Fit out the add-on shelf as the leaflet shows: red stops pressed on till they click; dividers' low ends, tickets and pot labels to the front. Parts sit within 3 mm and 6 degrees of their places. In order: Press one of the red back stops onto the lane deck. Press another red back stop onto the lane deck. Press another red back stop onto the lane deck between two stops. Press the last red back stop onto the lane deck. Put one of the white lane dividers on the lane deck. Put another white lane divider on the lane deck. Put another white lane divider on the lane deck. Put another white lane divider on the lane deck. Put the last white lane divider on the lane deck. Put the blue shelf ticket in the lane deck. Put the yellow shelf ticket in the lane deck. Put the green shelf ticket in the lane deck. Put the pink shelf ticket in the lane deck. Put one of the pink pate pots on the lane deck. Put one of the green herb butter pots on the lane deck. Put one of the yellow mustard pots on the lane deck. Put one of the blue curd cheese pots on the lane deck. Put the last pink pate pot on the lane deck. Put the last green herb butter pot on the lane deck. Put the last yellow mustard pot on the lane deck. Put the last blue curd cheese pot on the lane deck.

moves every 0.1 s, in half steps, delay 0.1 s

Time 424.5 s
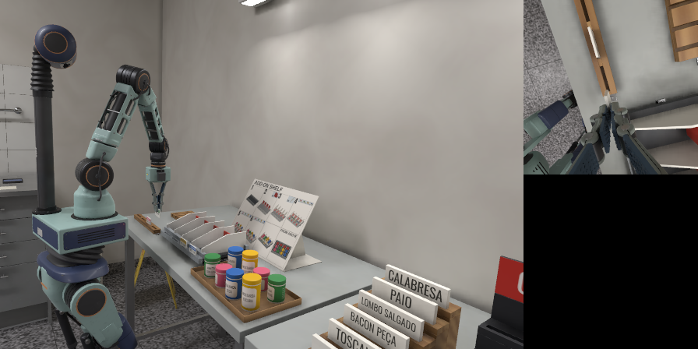C508 R390599632500600500582500558003e381466570

R564490416
R565490414
R563494413
R560502419
R556514426
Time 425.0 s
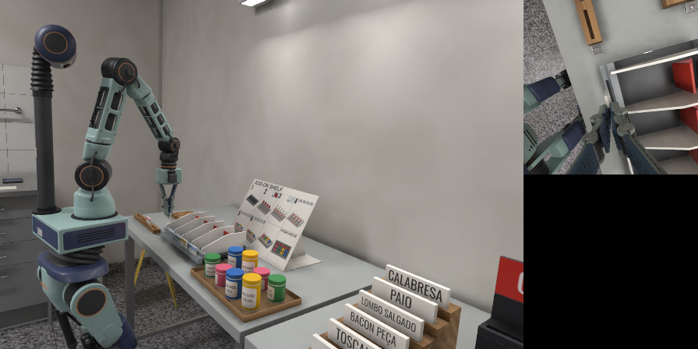C508 R407597609499600500581500558003e375463559

R542534445
R525552465
R513552484
R503538495e544514507
R500518500
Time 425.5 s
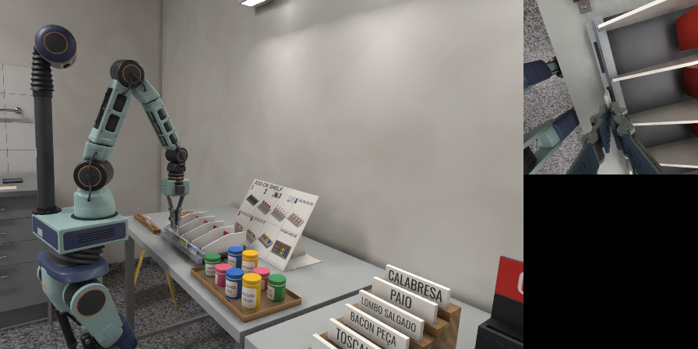C508 R415608598499600499581501558003e386466560

hold
hold
R499500502
hold
R500502500
R500510500
